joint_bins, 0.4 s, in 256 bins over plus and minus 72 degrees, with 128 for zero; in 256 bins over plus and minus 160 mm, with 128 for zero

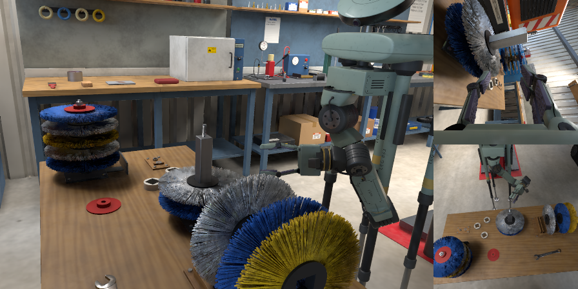R joints -116 34 63 131 80 67 -45, 613 195 169, 87 -48 -10, -3 -24 97, 60. Torso joints 572. Base. Camera 1053 1009 502, -32 -90 -31, -95 32 4

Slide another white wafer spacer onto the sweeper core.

138 140 127 140 138 127 130 162 128 128 128 128
